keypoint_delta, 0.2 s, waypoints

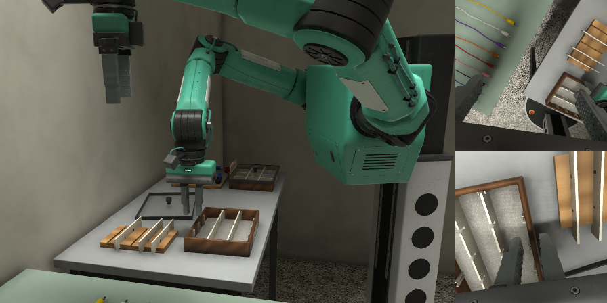R -88 343 866, 0 100 0, -98 0 20, 20. L -181 45 642, 0 100 0, -10 0 99, 110. Camera 419, 0 22 97, 100 1 0

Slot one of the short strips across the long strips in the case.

R456503485500501499500501500 L500500500
